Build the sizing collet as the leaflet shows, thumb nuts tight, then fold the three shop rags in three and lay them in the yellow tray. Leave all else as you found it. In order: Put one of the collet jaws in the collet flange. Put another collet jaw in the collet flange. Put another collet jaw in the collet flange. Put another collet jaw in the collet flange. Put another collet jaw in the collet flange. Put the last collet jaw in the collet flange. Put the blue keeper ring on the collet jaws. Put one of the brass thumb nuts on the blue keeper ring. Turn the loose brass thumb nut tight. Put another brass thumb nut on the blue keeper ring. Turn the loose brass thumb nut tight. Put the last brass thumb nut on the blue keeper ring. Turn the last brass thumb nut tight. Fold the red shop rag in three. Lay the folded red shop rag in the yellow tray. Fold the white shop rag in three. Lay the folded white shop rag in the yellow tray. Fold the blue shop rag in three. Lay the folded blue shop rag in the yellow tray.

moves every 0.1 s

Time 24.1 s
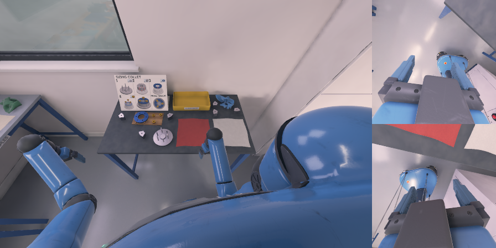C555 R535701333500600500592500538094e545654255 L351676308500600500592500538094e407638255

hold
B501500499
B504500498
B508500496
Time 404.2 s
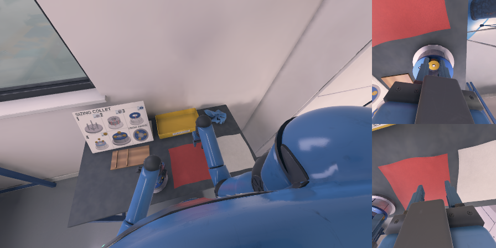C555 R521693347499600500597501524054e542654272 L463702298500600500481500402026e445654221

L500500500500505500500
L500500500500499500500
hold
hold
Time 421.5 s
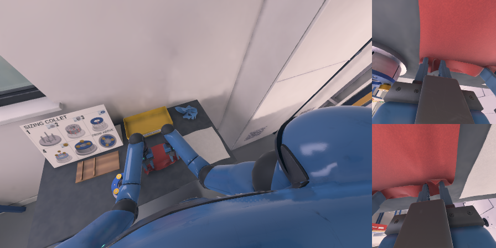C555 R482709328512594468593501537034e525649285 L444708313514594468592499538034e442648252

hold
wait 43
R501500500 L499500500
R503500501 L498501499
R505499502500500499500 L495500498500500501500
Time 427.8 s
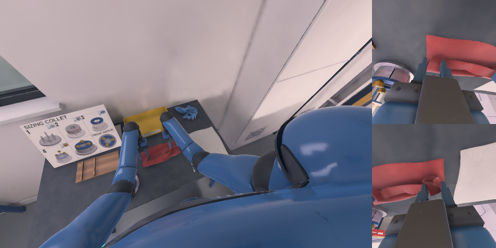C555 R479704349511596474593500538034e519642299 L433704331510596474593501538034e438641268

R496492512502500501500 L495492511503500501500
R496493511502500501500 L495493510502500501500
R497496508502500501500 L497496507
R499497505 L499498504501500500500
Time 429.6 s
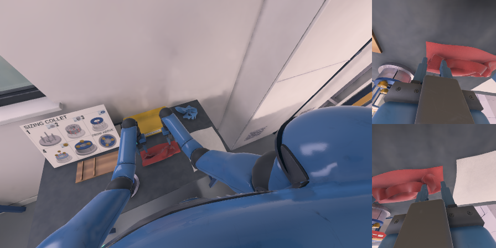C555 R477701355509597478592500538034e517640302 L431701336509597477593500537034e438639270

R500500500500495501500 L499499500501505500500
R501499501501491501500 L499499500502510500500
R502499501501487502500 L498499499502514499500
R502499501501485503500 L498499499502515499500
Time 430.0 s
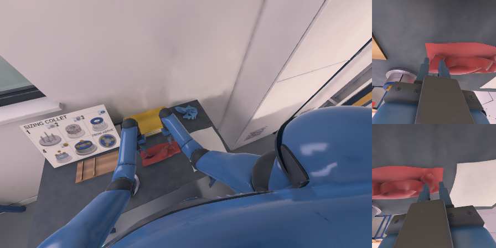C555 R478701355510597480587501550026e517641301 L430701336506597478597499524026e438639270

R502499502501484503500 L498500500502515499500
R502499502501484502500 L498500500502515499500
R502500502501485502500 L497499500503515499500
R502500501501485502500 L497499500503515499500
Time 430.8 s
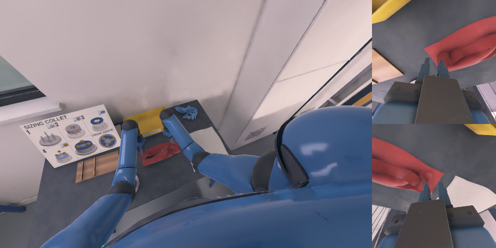C555 R479700357510599488551505586023e519643298 L428700336500599484596495474023e439642267

R502499502501485502500 L498499501503515499500
R501499501501485503500 L498499501503515499500
R501499501501485503500 L498499500502515499500
R502499502501485502500 L498499500502515499500
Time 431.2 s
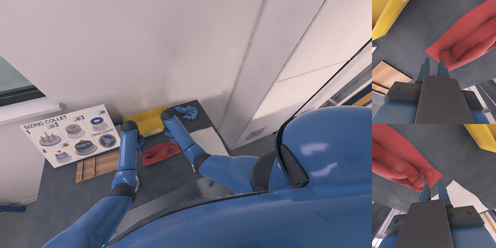C555 R480700358509599492529505596023e520644297 L427700337499599488588495452023e439643265

R502499502502485502500 L498499500503515499500
R501500501501485503500 L498500500503515499500
R501500501501485503500 L499500500502515499500
R501499502501485502500 L499499501502515499500
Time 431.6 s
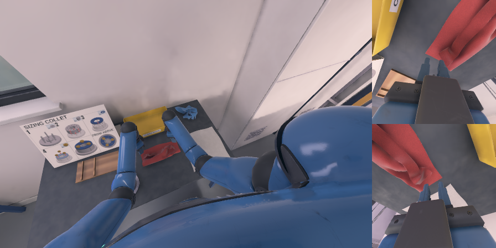C555 R480700358506600496505504600023e522645295 L426700337498600492574496433023e439644262

R501500501501485502500 L499499501502515499500
R501500501501485503500 L499500500502515499500
R501500501501485503500 L499500500503515499500
R501500501501485502500 L499500500503515499500
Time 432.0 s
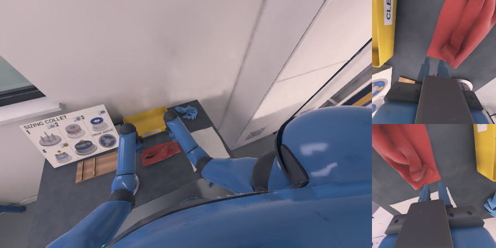C555 R481700359503600498482502598023e523646294 L426700337499600497556498417023e439645260

R501500501501486502500 L499500500502515499500
R502503502501487502500 L498503501502514499500
R502506502501488502500 L497506501502512499500
R501510501501492501500 L498510500501507500500
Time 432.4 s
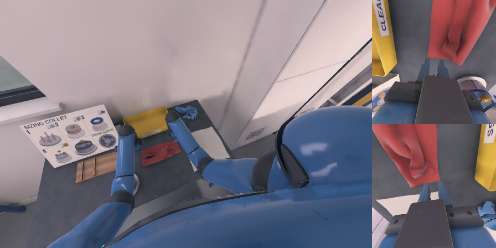C555 R481702360500600500463500593023e524647293 L425702337500600500538500408023e438646259

R501512500 L499512499
R500508500 L500508499
hold
hold
hold
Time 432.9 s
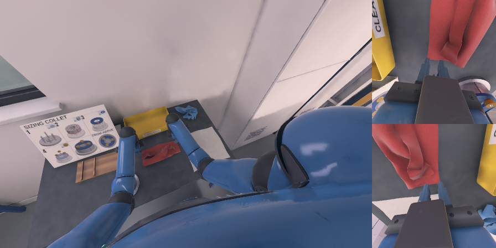C555 R482705360500600500462500593023e525647293 L425705337499600500538500407023e439646259

hold
R500502499 L500502500
R501506500 L500505500
R501510500 L499510501
R501513501500500501500 L499514502501500499500
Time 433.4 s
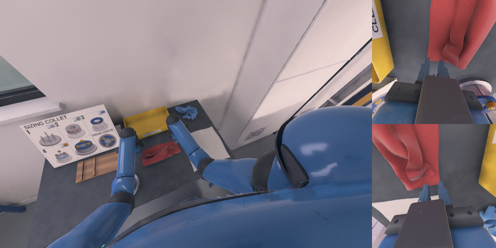C555 R482706360500600500462500593023e525647293 L425706337499600500538500407023e438646259

R501511501 L500511501
R501507500 L500507500
hold
hold
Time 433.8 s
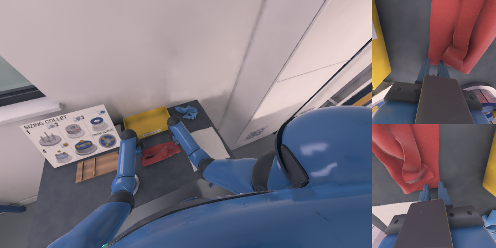C555 R482711360500600500462500593023e525647292 L424711338500600500538500407023e438645259

R500500500
hold
R500500500 L500500500
R500501499 L500501500
L500502500
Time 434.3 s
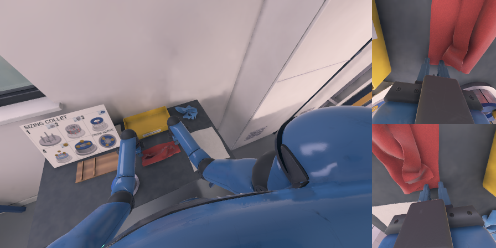C555 R482711360500600500462500593023e525647292 L424711338500600501538500407023e438645259

R500501500 L500503500
R500501500
R500501500 L500502499
R500502500 L500503499
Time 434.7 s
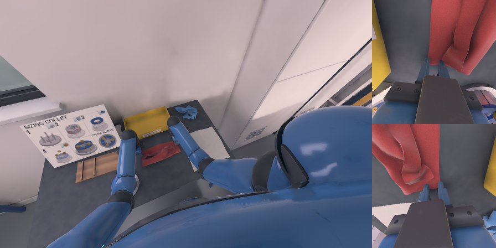C555 R482712360500600500462500593023e525647293 L424712338500600501538501407023e438645259

R500503500
R500504500
hold
hold
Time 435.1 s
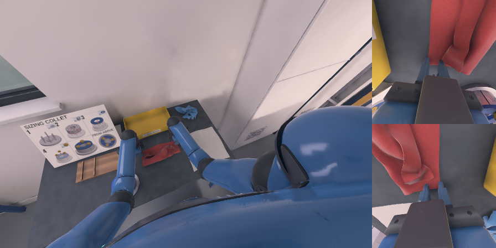C555 R482712361499600500462499593023e525647293 L424712338500600501538501407023e438645260

R500503500499501500492 L500503500499500500492
hold
R500503500500500500500
hold
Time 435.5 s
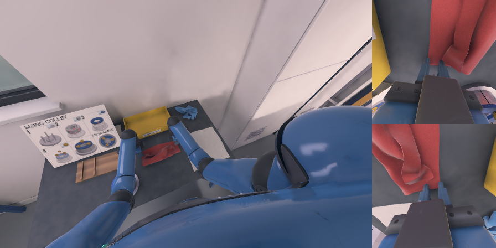C555 R482712360499600500463500593023e525647293 L424712338500600500538500407023e438645260

hold
R500503501500500500493 L500503500500500500493
hold
R500503500500500500497 L500503500500500500497
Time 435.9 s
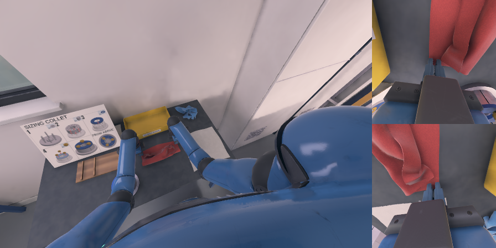C555 R482712361499600500462500593002e525647294 L424712338501600500538500407002e438645260

hold
R501503500500500499497
hold
hold
hold
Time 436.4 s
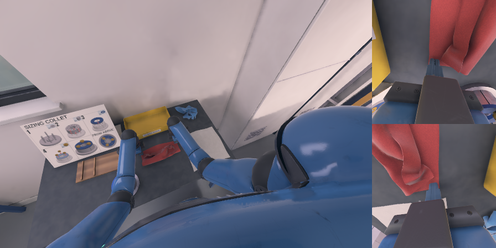C555 R482712361499600500462500593000e525647293 L424712338501600500538500407001e438645260

hold
hold
hold
hold
L500503500
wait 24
L500504500
hold
L500503500
hold
R501504500
hold
R501503500
hold
hold
hold
hold
hold
hold
hold
hold
hold
hold
hold
hold
hold
R501503500500500500540 L500503500500500500540
R501503500499500500540 L500502500500500501540
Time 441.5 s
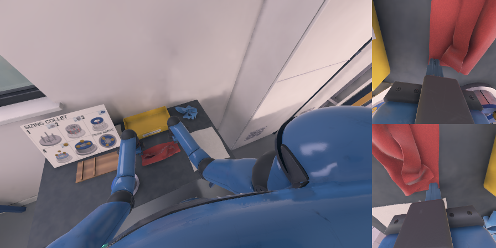C555 R482712361499600500462499593000e525647293 L424712338501600501538500407001e438645260

R501501499499500499540 L500501499499500501540
R501500498500500499540 L501500499499500500540
R501500498500500500527 L501499498500500500532
R501500497 L501499496
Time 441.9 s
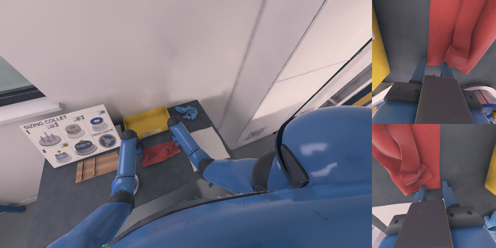C555 R482712359500600500462500593042e525647292 L425711337500600500538500407039e438646259

R502500496 L502499496
R502500496 L502500497
R501500497 L501500497
hold
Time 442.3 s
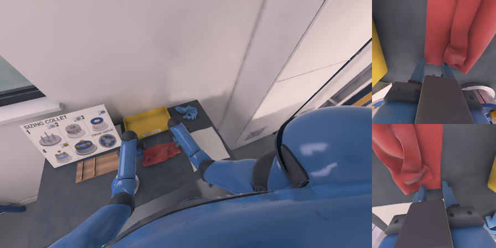C555 R483712358500600500462500593042e526647291 L425711336500600500538500407042e439646257

R500500499
hold
hold
hold
R501499499
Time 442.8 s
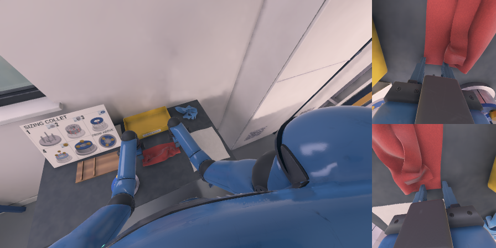C555 R483712358500600500462500593042e526648291 L425711336500600500538500407042e439646257

R501497499501500499500
R500497498 L501499499
R500498497
R501499496 L501499499
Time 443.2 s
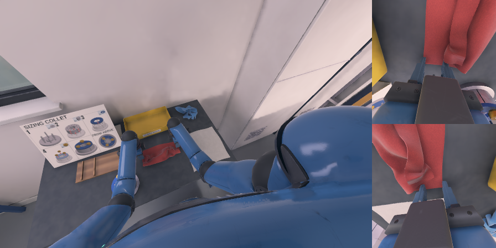C555 R483711357501600500463500593042e526648290 L425711336500600500538500407042e439646257

R501500496
R501500496 L500499500
L500499500
R500500499
R500500499
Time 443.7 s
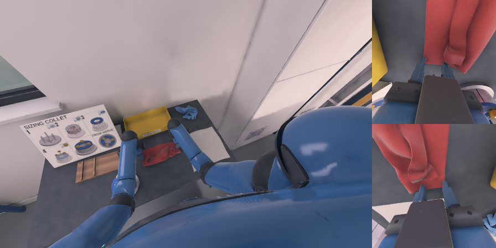C555 R483711356501600500462500593042e527649289 L426711336500600500538500407042e439647257

hold
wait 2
R501501500 L500501499
R500502500 L500502499
R500502500 L500502500
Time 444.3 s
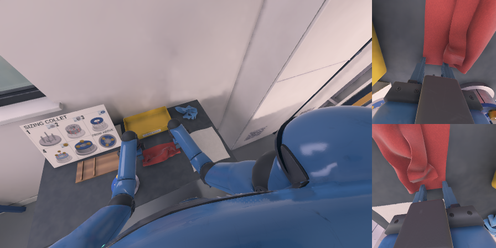C555 R484711355501600500462500593042e527649288 L426712335500600500538500407042e439647257

R500502500 L500502500
R500502500 L500503500
R500503500
hold
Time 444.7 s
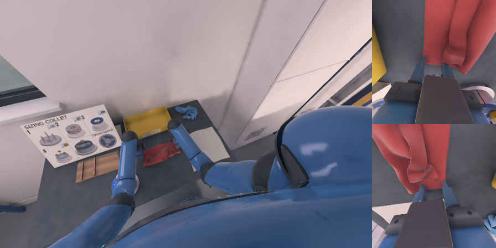C555 R483712356500600500462500593042e527649289 L425712336500600500538500407042e439646257

hold
hold
R500502500500500500492 L500503500500500500492
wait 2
R500503500
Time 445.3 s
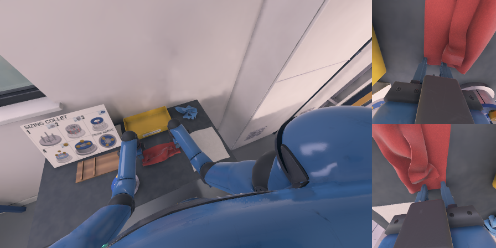C555 R483712356500600500462500593034e527649289 L425712336500600500538500407035e439646257

R500503501500500500492 L500503501500500500492
hold
R499503502501500500492 L499503501500500500492
hold
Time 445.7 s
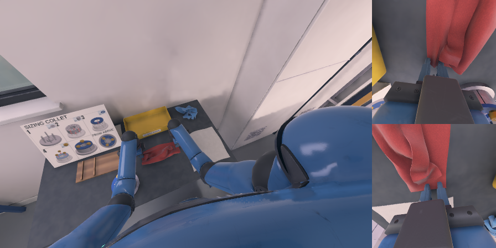C555 R483712356500600500462500593019e527648289 L425712336500600500537500407020e439646258

R500503501500500500492 L500503500500500500492
hold
R500502502501500500496 L500503501499500500495
hold
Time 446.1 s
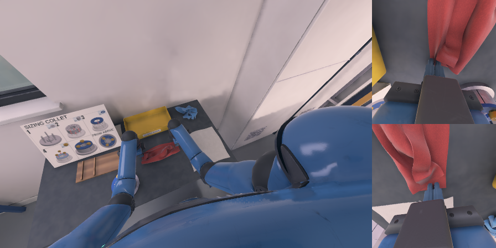C555 R484711356500600500462500592005e527649289 L425712336500600500537500407006e439646258

R500503501500500500497 L500503501500500501497
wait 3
L499503501500500500497
hold
hold
R500504501
hold
R500503501
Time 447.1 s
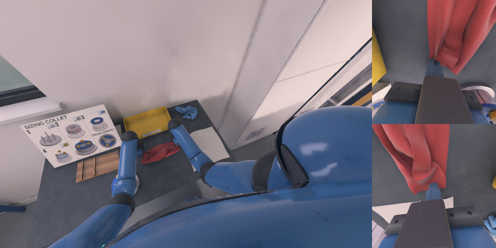C555 R483712356500600500462500592000e527649289 L425712336500600500537500407002e439646258

L500504501
hold
hold
L499503501
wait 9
L499504501
hold
L499503501
hold
hold
hold
hold
hold
hold
L499504501
hold
L499503501
hold
R500504501
hold
R500503501
hold
L499504501
hold
L499503501
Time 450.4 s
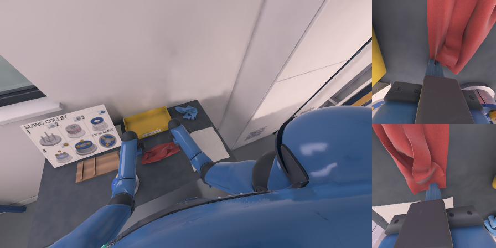C555 R483712356500600500462500592000e527649289 L425712336500600500537500407002e439646258

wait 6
L499504501
hold
hold
R500500501
R500499501
R499496501500500501500
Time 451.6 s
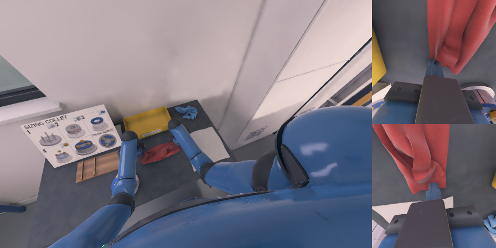C555 R484711356500600500462500592000e527649289 L425712336500600500537500407002e439646258

R498493501499500503500
R497493501497501506500
R497495500496501509500
R497497501496500511500
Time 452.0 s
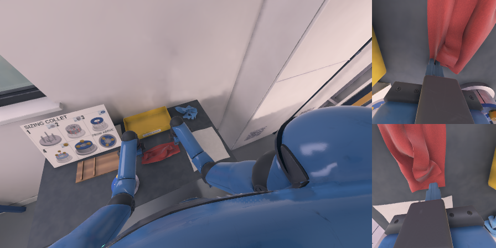C555 R483708356491600496463500593000e528649289 L425712336500600500537500407002e439646258

R496497501495500512500
R496497500495500512500
R497497500496500511500
R497498501497500508500
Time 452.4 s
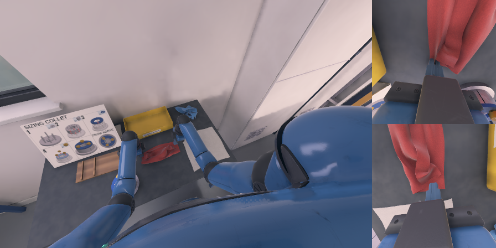C555 R481707355473596490463499593000e531649289 L425712336500600500537500407002e438646258

R498498501498500505500
R499499501
R499500501499500501500
hold
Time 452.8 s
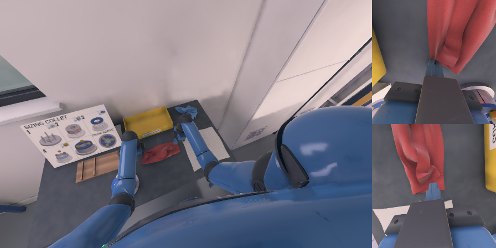C555 R481706355469594488463500593000e532649290 L425712336500600500537500407002e439646258

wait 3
R499501501
hold
R499501501
hold
hold
R500501501500500500540
R500502501500500500540
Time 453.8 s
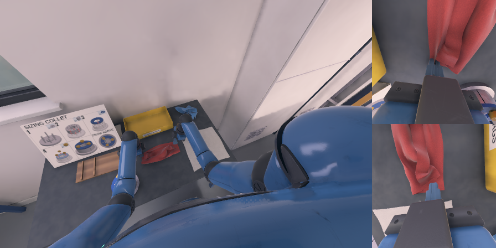C555 R481706356468594488463500593000e532649290 L425712336500600500537500407002e439646258

R500503501500500500540
R500504501500500500540
R500505501499500500530
R500505501
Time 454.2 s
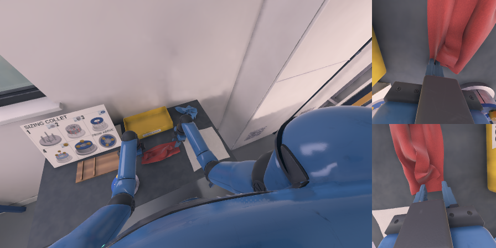C555 R481708356468594487463500593041e532649291 L425712336500600500537500407002e439646258

R500505501
R500504500
R499503500
R499503501
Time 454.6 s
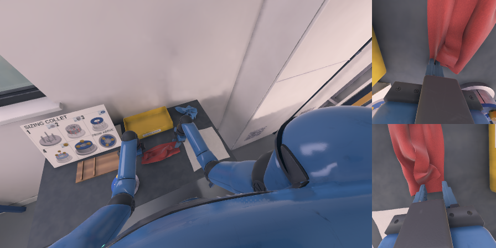C555 R481710356468594487463500593041e532649291 L425712336500600500537500407002e439646258

hold
hold
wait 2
R499502500
R499503500
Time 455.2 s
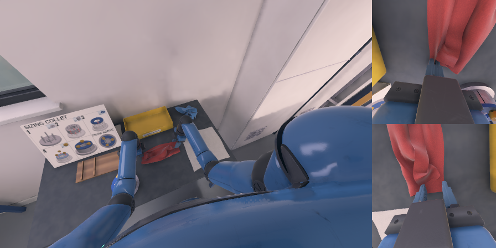C555 R481710356468594487463500593041e531649291 L425712336500600500537500407002e439646258

R498504500
R498504500
R498504500
hold
R498504500500499500500
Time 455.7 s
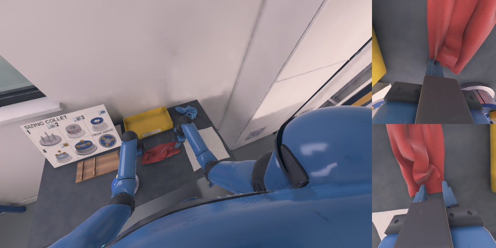C555 R480711356468594487463500593041e531649291 L425712336500600500537500407002e438646258

hold
hold
R498504500500500500492
hold
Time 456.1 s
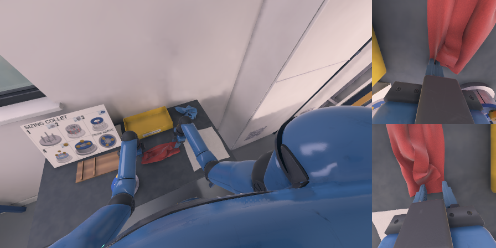C555 R480711356469594488462500593041e531649291 L425712336500600500537500407002e438646258

hold
hold
hold
R499504501500500501492
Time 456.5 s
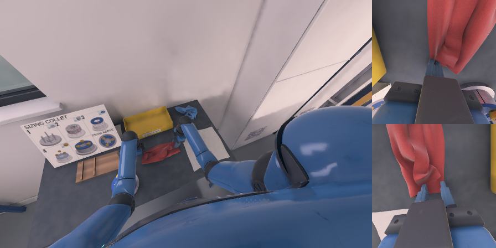C555 R480711356469594488462500592027e531649291 L425712336500600500537500407002e438646258

hold
R499504500499500500492
hold
R499504501500500500492
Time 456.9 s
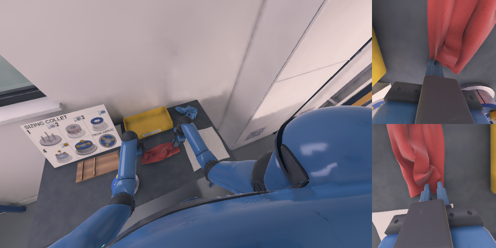C555 R480711356469594487462500593019e531649291 L425712336500600500537500407002e438646258

hold
R500504500500500500495
hold
R499505500500500500497
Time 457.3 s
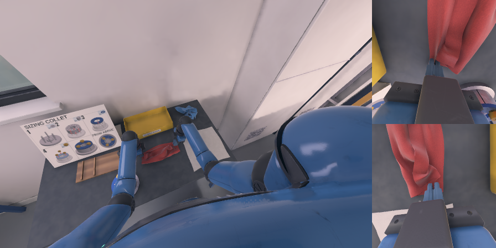C555 R480711356468594488462499593000e531649291 L425712336500600500537500407002e439646258

hold
R500504500
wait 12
R500503500
hold
hold
R500500501
R500500500
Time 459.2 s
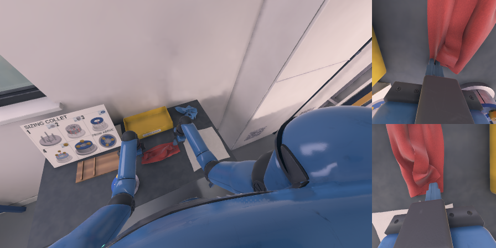C555 R480710356468594488462499593000e531649291 L425712336500600500537500407002e439646258

R501497501500500498500
R502495502501500495500
R503496504502500492500
R503499504502500489500
